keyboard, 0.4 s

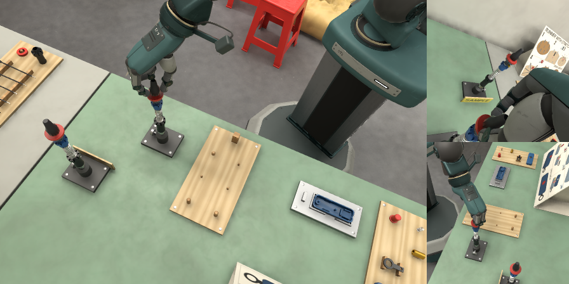R -81 495 372, 0 100 0, -92 0 -40, 10, tips 17 30 125, 15 65 125, 7 44 70. Camera 718, 6 89 46, 100 -7 0

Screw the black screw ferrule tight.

> x6 thumb -15 6 0 index 14 -6 0
